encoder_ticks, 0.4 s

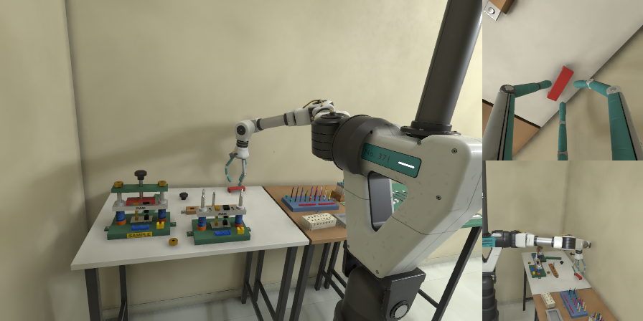R joints 79 125 -99 82 -86 66 -144, 100 -796 60, 0 -13 -99, 18 -97 13, 54, tips 0 -34 200, 28 17 199, -28 16 200. Torso joints 359. Base. Camera 445 305 515, -30 -91 -28, -96 28 10
2945,3471,920,2982,1074,2797,415,54,0,-34,200,28,17,199,-28,16,200,359,0,0,2048

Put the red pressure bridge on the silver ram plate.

2962,3466,894,2976,1066,2779,406,54,0,-34,200,28,17,199,-29,16,200,358,0,0,2048
